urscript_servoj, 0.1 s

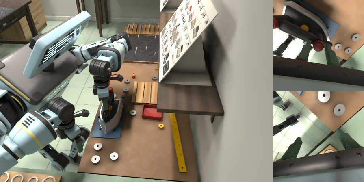R joints 141 51 -86 127 -72 97 5, 405 -200 109, -1 0 -100, 95 -30 -1, 97. L joints 147 17 -87 100 112 -95 -62, 449 17 164, 0 0 -100, 54 -84 0, 39. Torso joints 255. Base. Camera 882 -586 862, -31 70 -65, 92 40 -1
servoj([2.4619, 0.8872, -1.4985, 2.2210, -1.2635, 1.6875, 0.0890]) # right
rq_move(30) # right
servoj([2.5727, 0.2906, -1.5113, 1.7462, 1.9477, -1.6658, -1.0809]) # left
rq_move(165) # left
set_torso([0.255])
set_base([0.000, 0.000, 0.0000])

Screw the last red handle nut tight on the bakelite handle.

servoj([2.6030, 0.2914, -1.5455, 1.7468, 1.9699, -1.6383, -0.6332]) # left
